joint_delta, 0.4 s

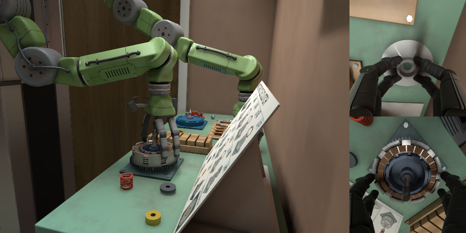R joints -26 -1 18 87 134 129 18, 432 -26 62, 1 0 -100, -78 62 -1, 121, tips 18 -68 147, 18 69 147, -18 68 147, -18 -68 147. L joints 2 43 4 28 25 -86 -145, 646 221 25, 5 0 -100, 98 22 5, 19, tips 19 17 146, 18 -18 146, -18 -18 146, -18 18 146. Torso joints 791. Base. Camera 727 -634 306, -37 90 -23, 92 39 2

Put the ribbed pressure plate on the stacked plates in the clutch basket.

R521456589529408634345502t500499500i500500500m500482499r500517499 L500498502502501498501485t499489496i500518493m500517493r500482493
